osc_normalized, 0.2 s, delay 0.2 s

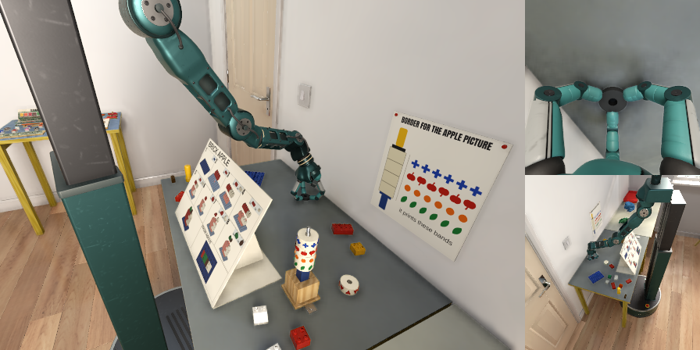R 555 -81 739, 0 0 -100, -44 90 0, 34, tips 0 -25 136, 22 13 136, -21 12 136. Base. Camera -137 -653 1304, 56 69 -47, 78 -62 2

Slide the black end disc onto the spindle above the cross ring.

[0.001, 0.000, 0.135, 0.000, 0.000, 0.000, 0.75, 0.000, 0.000, 0.000, 0.000, 0.000, 0.000, 0.000, 0.000, 0.000, 0.000, 0.000, 0.000]
